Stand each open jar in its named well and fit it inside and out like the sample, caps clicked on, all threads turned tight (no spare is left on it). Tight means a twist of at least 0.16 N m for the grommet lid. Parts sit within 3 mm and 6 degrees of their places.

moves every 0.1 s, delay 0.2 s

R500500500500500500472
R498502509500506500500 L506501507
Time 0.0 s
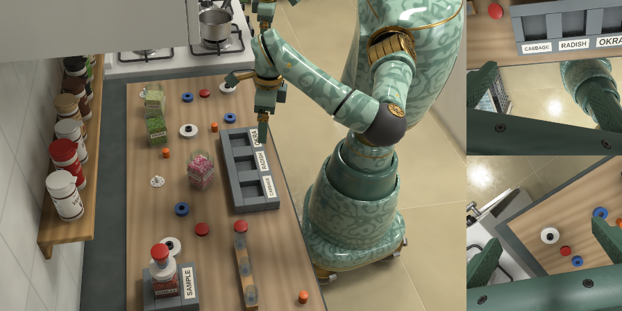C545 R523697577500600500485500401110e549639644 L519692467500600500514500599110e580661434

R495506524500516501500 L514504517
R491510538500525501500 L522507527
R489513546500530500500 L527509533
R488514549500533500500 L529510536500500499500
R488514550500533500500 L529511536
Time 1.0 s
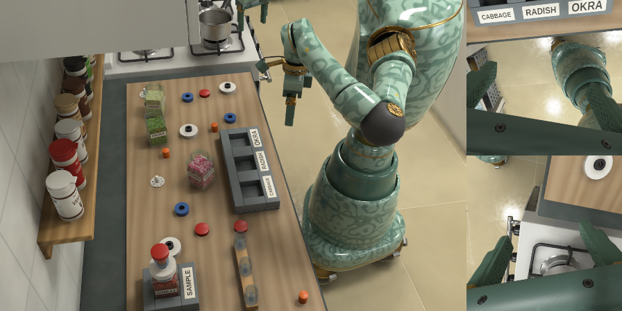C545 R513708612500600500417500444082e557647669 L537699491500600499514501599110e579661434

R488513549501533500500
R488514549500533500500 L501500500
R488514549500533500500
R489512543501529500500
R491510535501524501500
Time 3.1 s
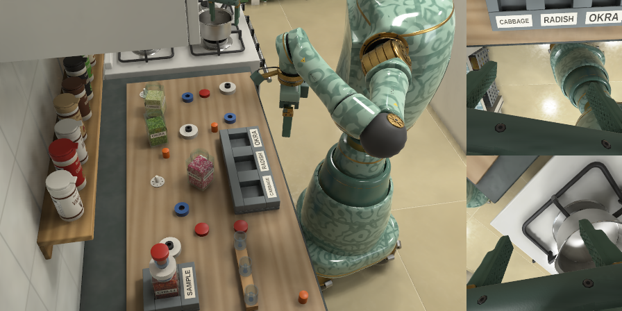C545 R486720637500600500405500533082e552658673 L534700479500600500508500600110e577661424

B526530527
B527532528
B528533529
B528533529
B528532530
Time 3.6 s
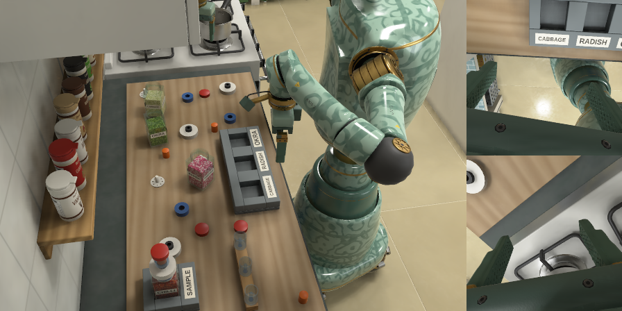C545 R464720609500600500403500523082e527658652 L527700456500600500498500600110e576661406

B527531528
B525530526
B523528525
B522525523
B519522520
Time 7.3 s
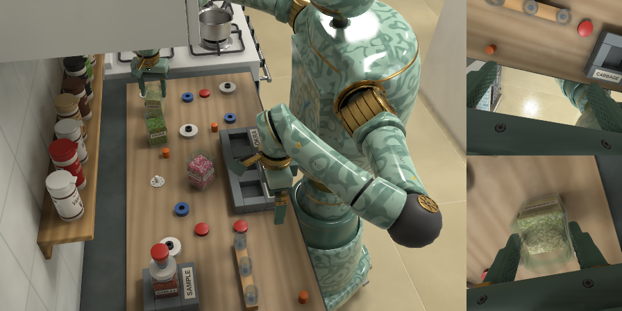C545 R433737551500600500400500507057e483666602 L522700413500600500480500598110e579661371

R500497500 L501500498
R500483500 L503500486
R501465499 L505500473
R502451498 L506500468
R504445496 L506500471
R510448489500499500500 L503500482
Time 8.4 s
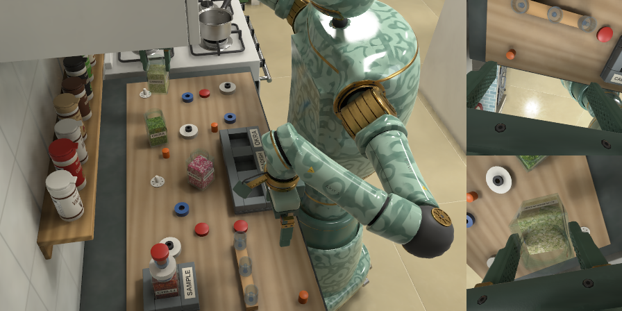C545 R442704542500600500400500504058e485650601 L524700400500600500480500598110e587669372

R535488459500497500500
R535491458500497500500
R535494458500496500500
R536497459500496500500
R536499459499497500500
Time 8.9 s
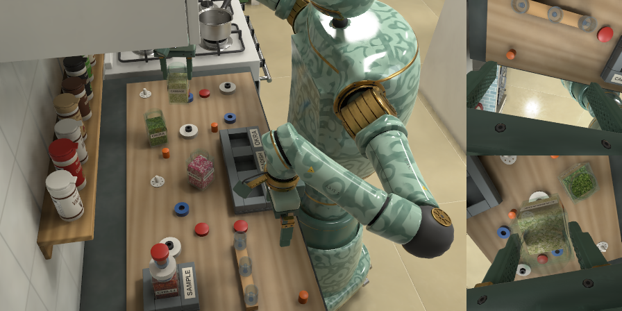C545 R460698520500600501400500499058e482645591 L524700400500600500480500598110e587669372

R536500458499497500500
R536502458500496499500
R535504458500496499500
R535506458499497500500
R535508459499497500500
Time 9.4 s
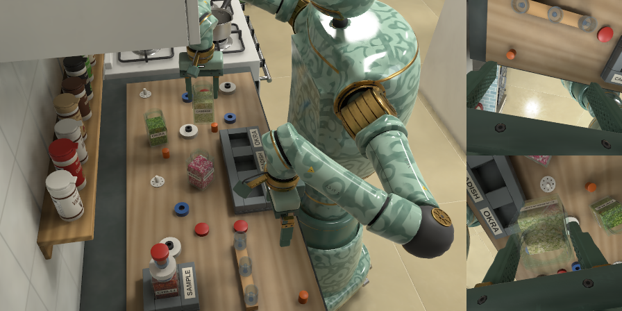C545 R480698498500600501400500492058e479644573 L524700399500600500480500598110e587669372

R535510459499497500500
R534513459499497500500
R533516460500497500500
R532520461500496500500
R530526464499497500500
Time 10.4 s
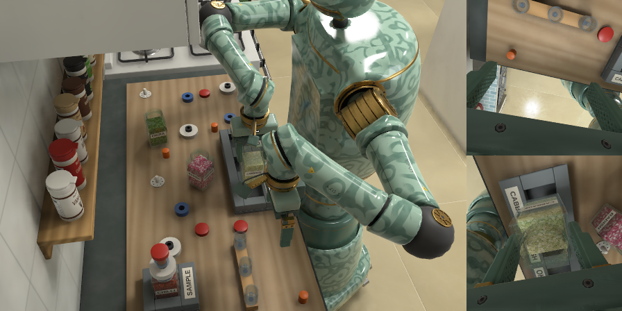C545 R512720461500600500402500482058e486655529 L524700399500600500480500598110e587669372

hold
hold
hold
hold
hold
L501498501
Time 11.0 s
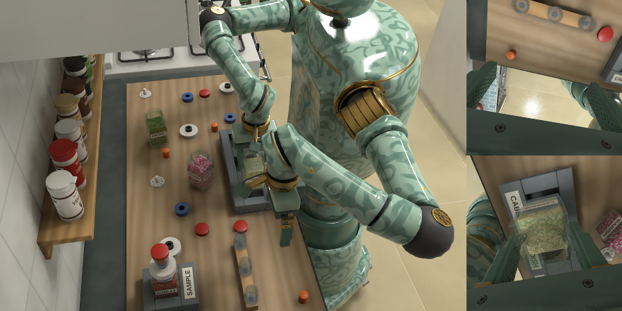C545 R513723461500600500402500482058e486658528 L524700399500600500480500598110e587669372

hold
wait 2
R500500500
R499502499
R499503498
R500504498
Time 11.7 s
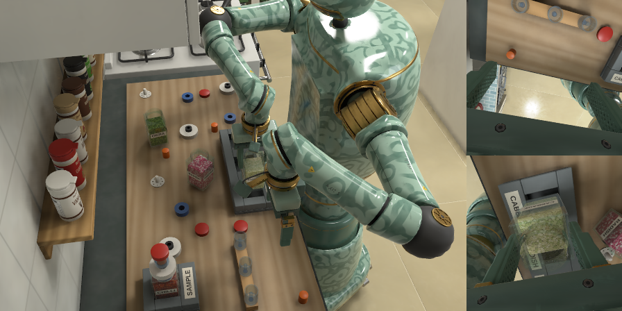C545 R513723461500600500402500482058e486658528 L524700400500600500480500598110e587669372

R500504498
R500504499501501499500
R500504500
R500504500500500500500
R500504500
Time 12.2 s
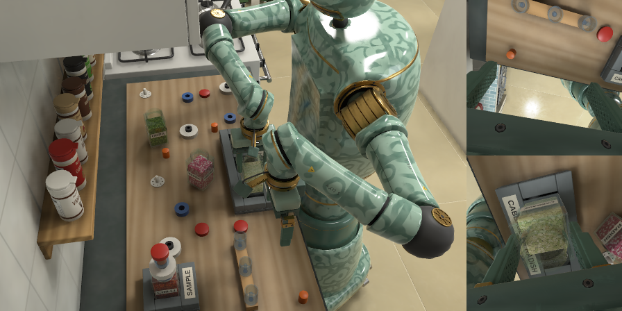C545 R512725460500600500402500482058e487660527 L524700400500600500480500598110e587669372

R501504501
R501504501
R500504500
R500504500e499506501
R501504500
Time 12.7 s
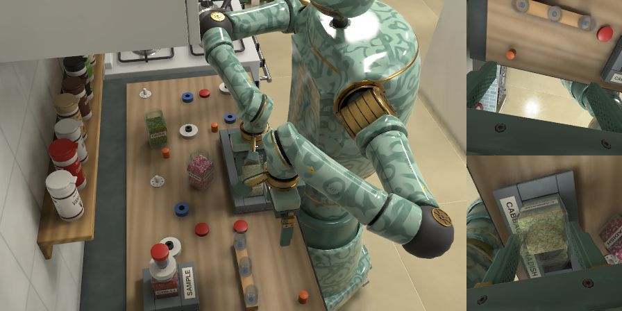C545 R512729460500600500402500482058e487662527 L524700400500600500480500598110e587669372

R501504500
R500504500
R500504501
R500502501
hold
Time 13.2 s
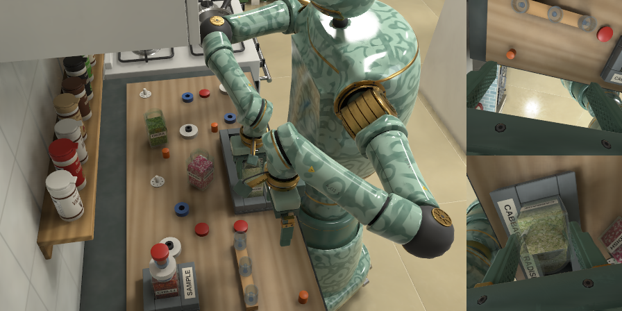C545 R512732460500600500402500482058e487664526 L524700400500600500480500598110e587669372

R501499500
hold
hold
hold
R500500501500500500524
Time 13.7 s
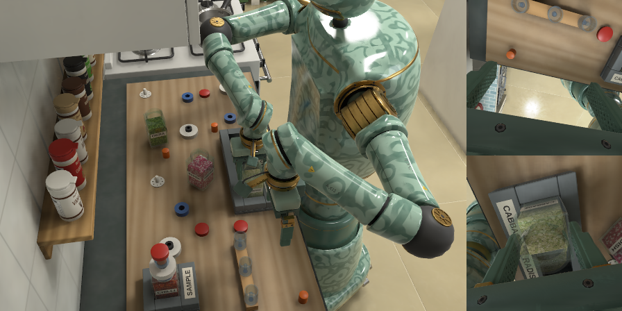C545 R512733460500600500402500482058e487665526 L524700400500600500480500598110e587669372

hold
hold
hold
R500494500
R500478500
R497466502500498500500
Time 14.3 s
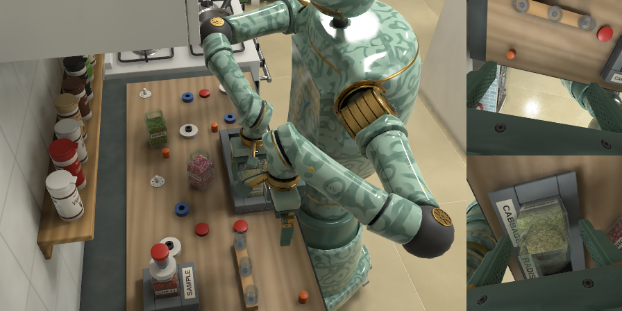C545 R512733460500600500402500482082e486665526 L524700400500600500480500598110e587669372

R485465507500490500500
R471473513500481500500
R458487518500473500500
R451498521500468500500
R449504522500467500500
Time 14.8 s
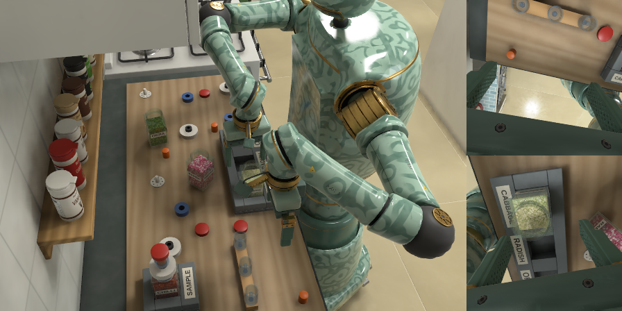C545 R506719462500600500405500468082e485655532 L525700400500600500480500598110e587669372

R452505521501469500500
R459505518500473501500
R469504513500479501500
R485502507500489500500
hold
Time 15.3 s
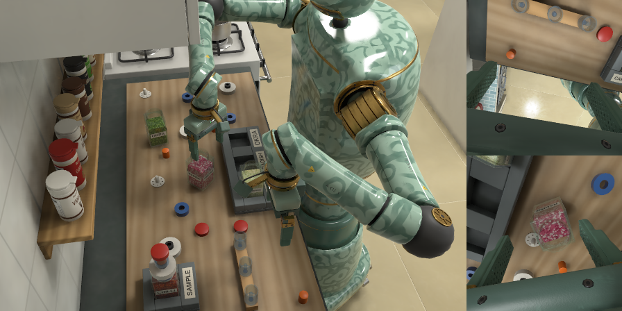C545 R480720472500600500437500423082e480653544 L524700400500600500480500598110e587669372

hold
hold
hold
R500510500500501501500
R500520500
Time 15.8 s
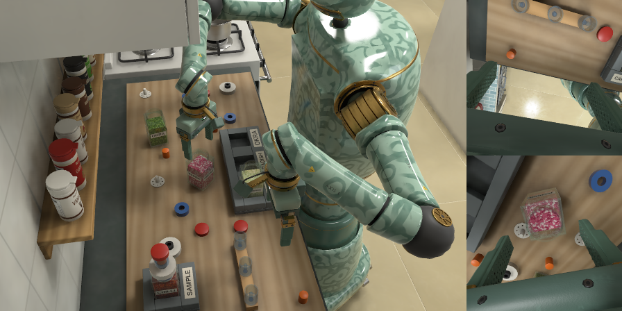C545 R476721474500600500444500417082e480653546 L525700400500600500480500598110e587669372

R500528500 L500500500
R500529500e497522497
R500525500
R501518500500501500500
R501509500
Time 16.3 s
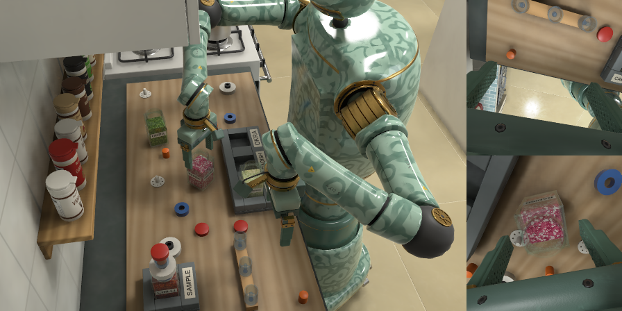C545 R476732474500600500444500417082e479660545 L524700400500600500480500598110e587669372

R500503501500500500500
hold
hold
R501499500500500500460
R501499500500500500460
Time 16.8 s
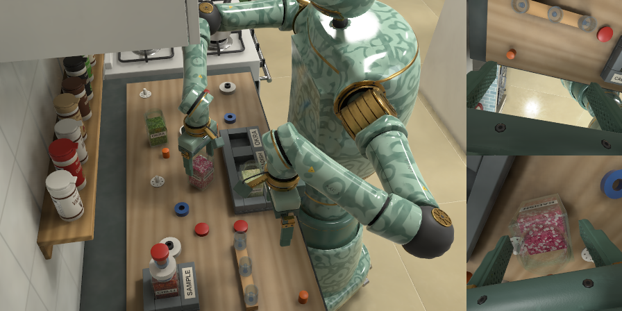C545 R476737474500600500443500418082e478664544 L524700400500600500480500598110e587669372

R501499500500500500460
R500499500500500500483
R500497500
R501484501
R504470501500503500500
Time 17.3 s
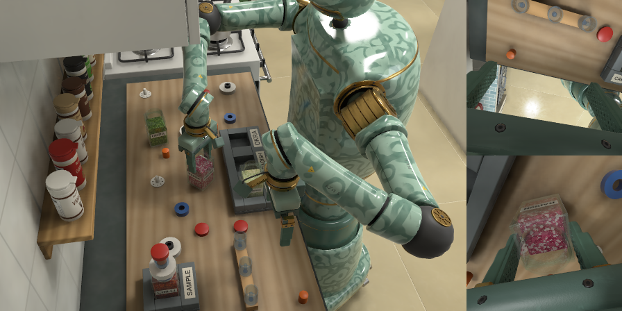C545 R476737474500600500443500418058e478664544 L524700400500600500480500598110e587669372

R516464505500511500500
R530465509500520500500
R540474512500527500500
R545483514500531500500
R547491515500533500500
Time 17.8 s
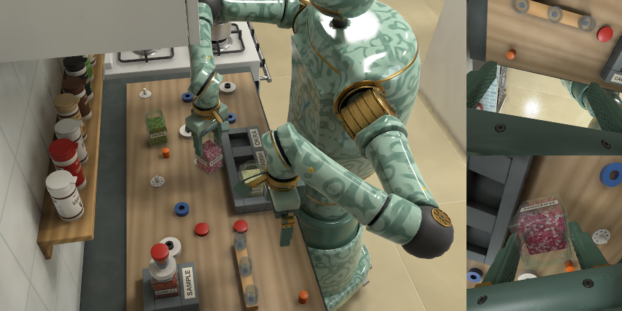C545 R484722477500600500428500431058e479655547 L524700399500600500480500598110e587669372

R545498514500532500500
R537506512500525499500
R525510508500517499500
R512508504500509499500
hold
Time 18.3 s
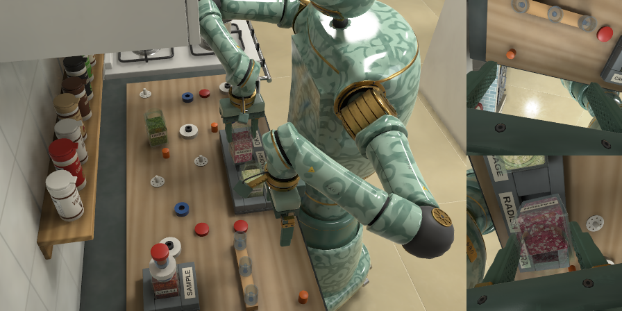C545 R506721484500600500403500477058e478655550 L525700400500600500480500598110e587669372

R501499500
hold
R501500500
R501505500
R501510499
R501512500
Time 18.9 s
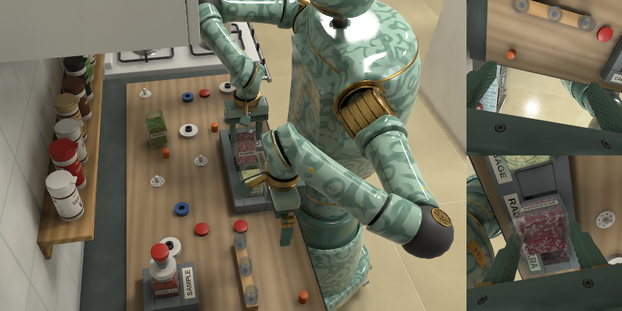C545 R508723484500600500402500482058e478657550 L524700400500600500480500598110e587669372

R501512500e499512499
R500512500
R500511500
R501509501
R501506500
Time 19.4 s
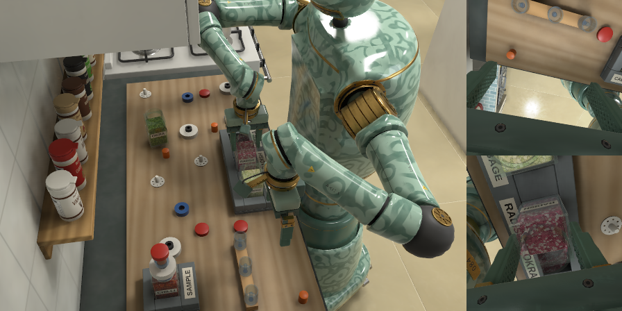C545 R508730484500600500402500482058e477663549 L524700400500600500480500598110e587669372

R500503500
hold
hold
R500500501500500500524
hold
hold
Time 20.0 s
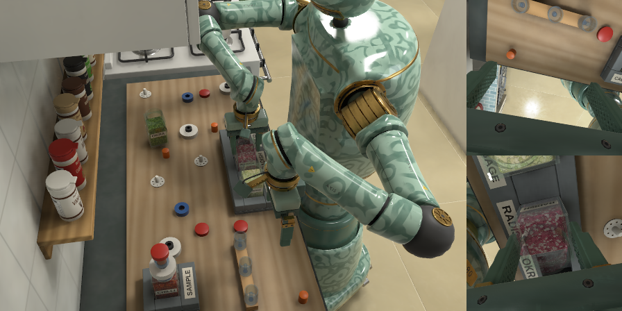C545 R508733484500600501402500482058e477665548 L524700400500600500480500598110e587669372

hold
R501497500
R501485500
R499471501
R491465505
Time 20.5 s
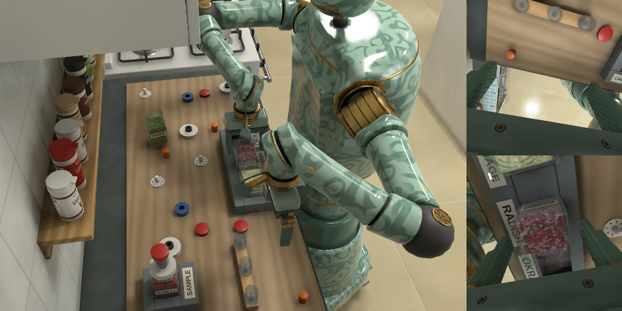C545 R508732484500600501402501482082e477664549 L524700400500600500480500598110e587669372

R482468510500499501500
R470480516500497500500
R460492521500497500500
R455499523500497500500
R455501523500496500500
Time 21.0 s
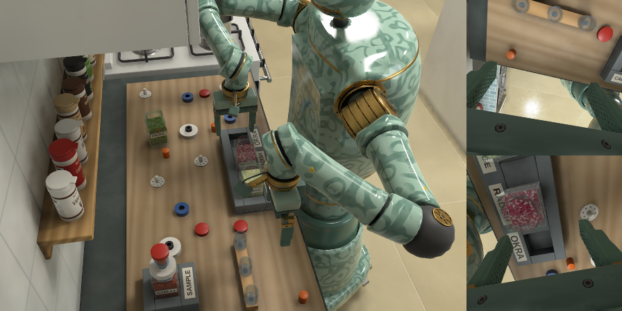C545 R498718489500600500402500479082e477654556 L525700399500600500480500598110e587669372

R455501523500496500500
R456501523500497501500
R455501523500497501500
R455502523501496501500
R455502523501496501500
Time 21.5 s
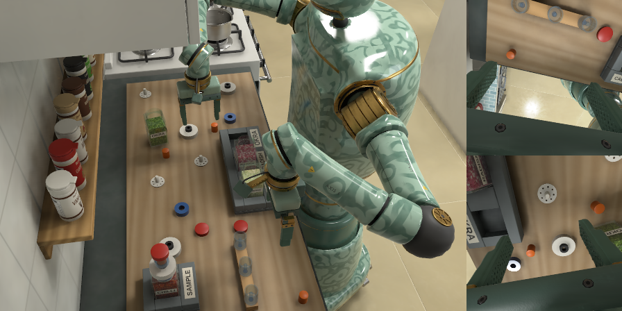C545 R473719501500600500404500473082e476654572 L524700400500600500480500598110e587669372

R455502523500497500500
R455503523500497500500
R457503522500496501500
R464503518500497501500
R473502514500498501500
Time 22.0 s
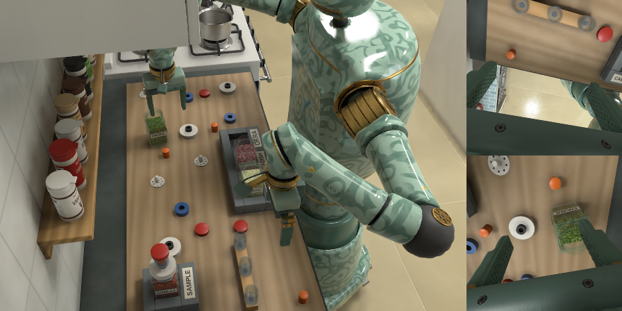C545 R448720513501600500406501467082e477654578 L524700400500600500480500598110e587669372

R485501508
hold
hold
hold
hold
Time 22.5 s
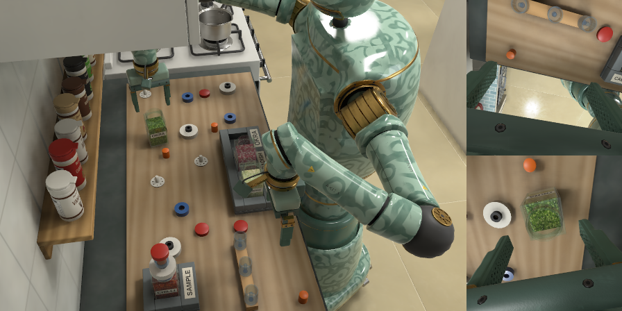C545 R438721517500600500407500464082e477655579 L524700400500600500480500598110e587669372

R500509500
R500520500500501500500
R500528500
R500530500
R501525500
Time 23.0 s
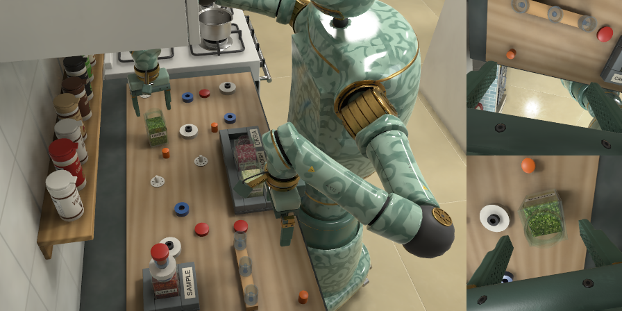C545 R438727517500600500406500465082e476658578 L524700400500600500480500598110e587669372

R501518500
R500508500500500500500
R501503500
hold
hold
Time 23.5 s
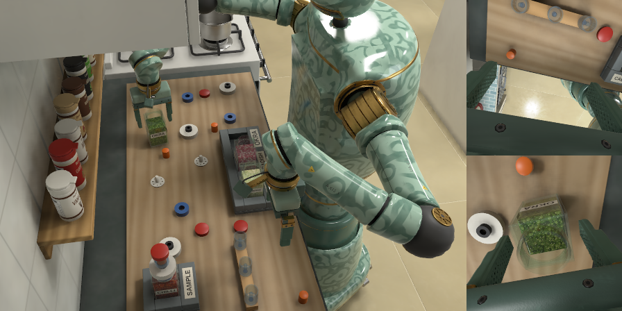C545 R438737517500600500406500465082e475664577 L524700400500600500480500598110e587669372

R500499501500500500460
R500499501500500500460
R500499500500500500469
hold
R501497500
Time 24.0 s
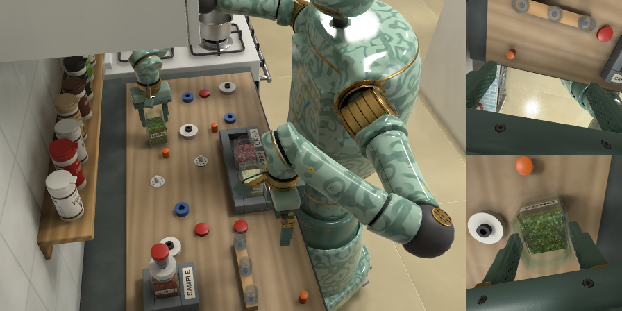C545 R438737517500600500406500465058e475664577 L524700400500600500480500598110e587669372

R504484499
R510469499500501500500
R527467496500502500500
R543472494500503500500
R552479493500504500500
R554484492500504500500
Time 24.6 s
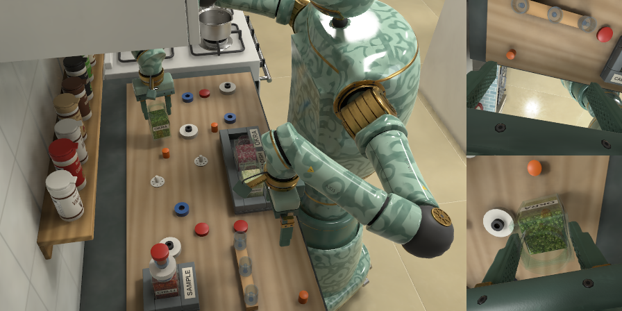C545 R443727517500600500406500466058e476658580 L524700400500600500480500598110e587669372

R556488492500504500500
R556490492500504499500
R556493492500504499500
R556495492500504499500e498502492
R556497492500505500500
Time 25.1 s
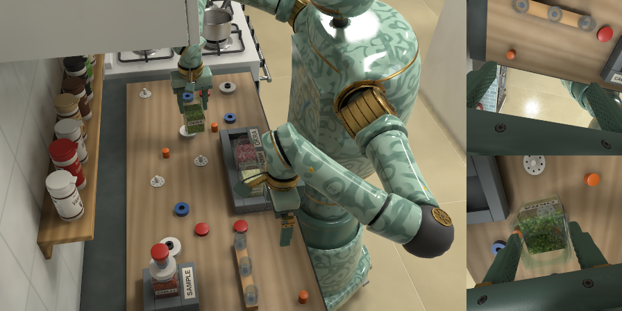C545 R472720513499600500404500473058e478653584 L524700400500600500480500598110e587669372

R554501492500505500500
R544507493500503499500
R530511495499502499500
R515509498
hold
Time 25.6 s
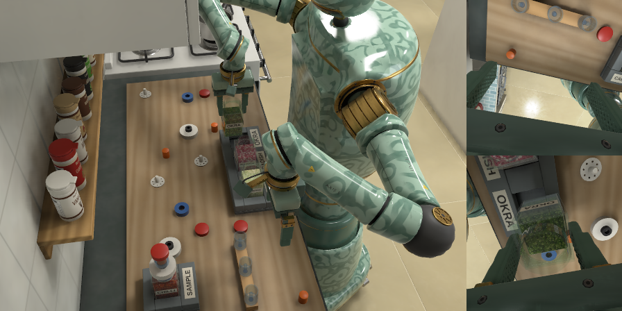C545 R499720510499600501402499481058e477655577 L525700400500600500480500598110e587669372

R501499500
hold
hold
hold
R501504500
R502510500500501500500
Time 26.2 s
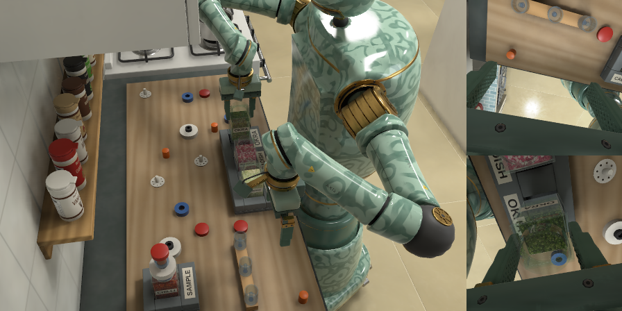C545 R503723509500600500402500482058e476657576 L524700400500600500480500598110e587669372

R501513500
R500512500
R501512500
R501511500
R501508500
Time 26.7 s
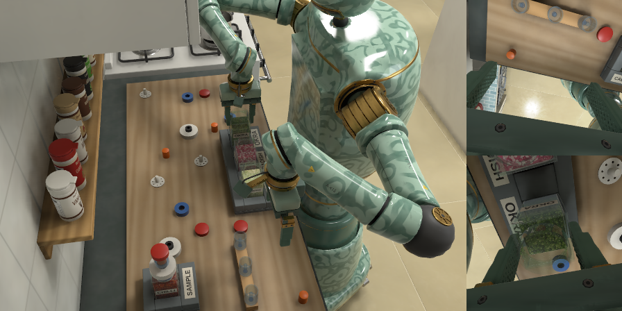C545 R503729509500600500402500482058e476660575 L524700400500600500480500598110e587669372

R500506500
hold
hold
R501499500
hold
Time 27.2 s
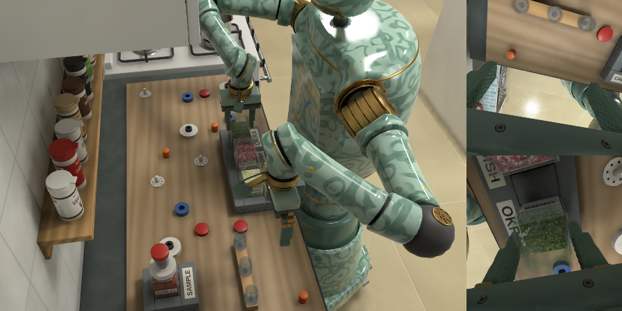C545 R503733509500600500402500483058e475663574 L524700400500600500480500598110e587669372

R501500501500500500516
hold
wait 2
R500497500
R500483500
R499469502
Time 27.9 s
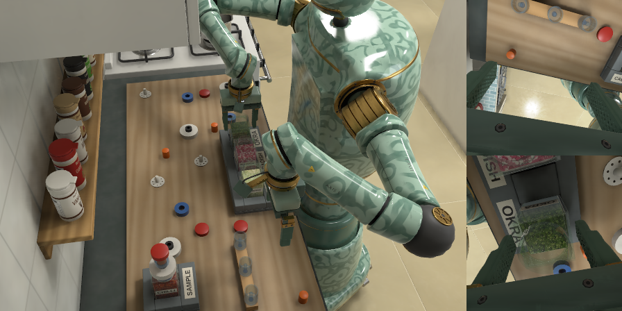C545 R503733509500600500402500483074e475663574 L524700400500600500480500598110e587669372

R494465510500503500500
R487470519501507500500
R479485531501510500500
R473501539500513500500
R470510543500514500500
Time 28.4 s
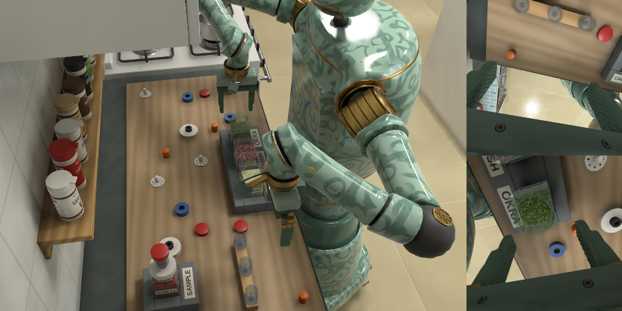C545 R499719514500600500401500489074e477655581 L524700399500600500480500598110e587669372

R470513543500514500500
R470515542500514500500
R471516541501514500500
R470517542501514500500
R470518542501514500500
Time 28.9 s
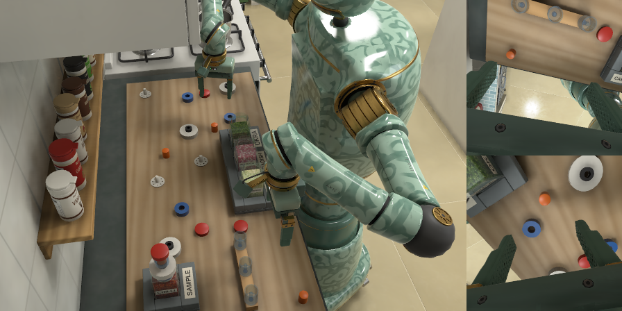C545 R483725536501600499401501514074e486659607 L524700400500600500480500598110e587669372

R471519541501513501500
R471520541500513501500
R471521541500513501500
R472521538501513501500
R477521531501511500500
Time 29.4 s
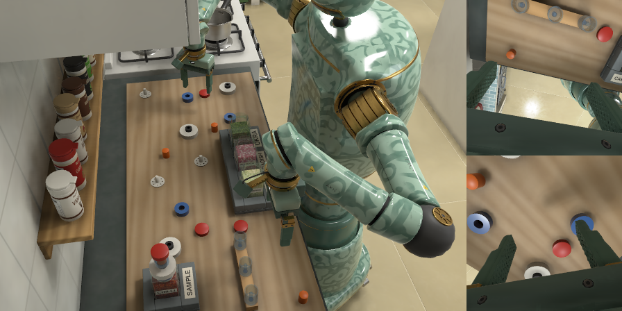C545 R468734556501600500407501536074e496665622 L524700400500600500480500598110e587669372

R484518523500508500500
R491511512
R497504504
hold
hold
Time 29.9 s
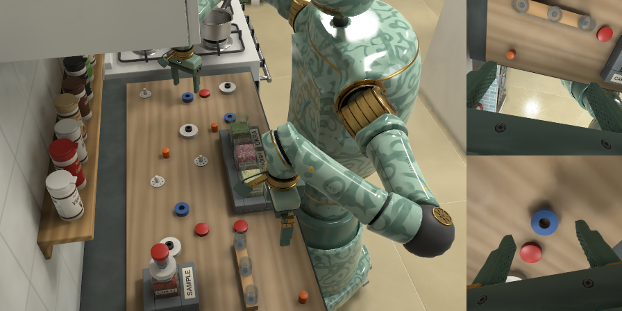C545 R457743571501600500414501551074e500669626 L524700400500600500480500598110e587669372

hold
R501507500500500500486
R501515500
R501521500
R501522500
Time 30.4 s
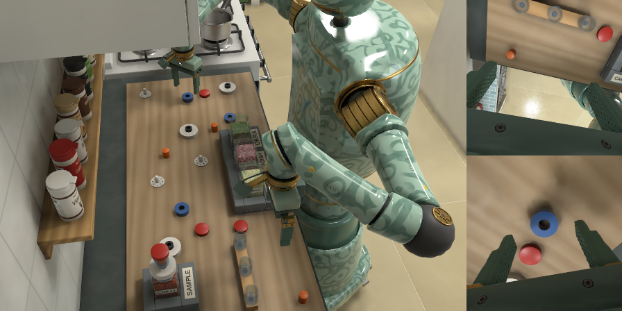C545 R457745570500600500414500551060e500669626 L524700400500600500480500598110e587669372

R501518500
R500512500
R500506500
hold
hold
